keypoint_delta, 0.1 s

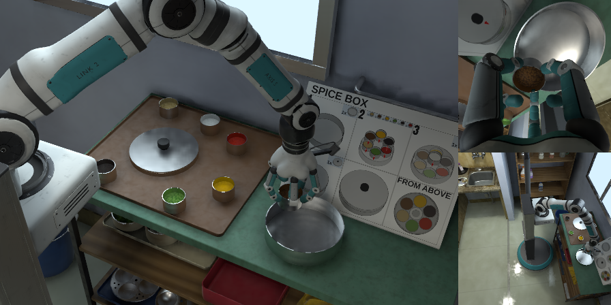R 150 998 1012, 0 100 0, -62 0 -79, 51, tips 0 -43 147, 29 -10 147, 16 22 108, -18 23 147, -26 -8 108. Base. Camera 1101, 0 65 76, 100 0 0

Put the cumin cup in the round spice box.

R501503498490500489509500512t500506499i496501499m500500500r505490496l500500500 B500500500
